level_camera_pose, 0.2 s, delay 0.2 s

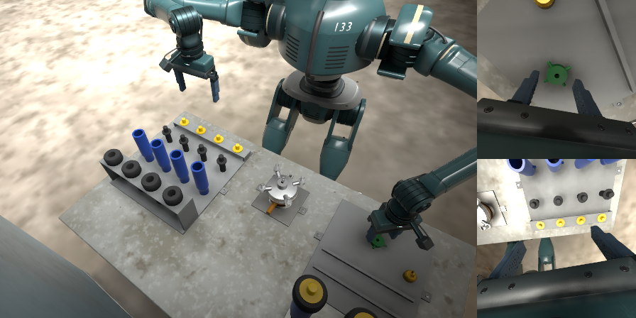R -145 510 686, 0 100 1, -88 -1 48, 110. L 367 768 334, 0 100 -1, -99 0 -12, 58. Base. Camera 1537, -4 77 64, 100 5 0
R464627422500600501412499548110 L592692334500600499401500488058 B500500500

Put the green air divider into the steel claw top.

L592697334500600499401500488047
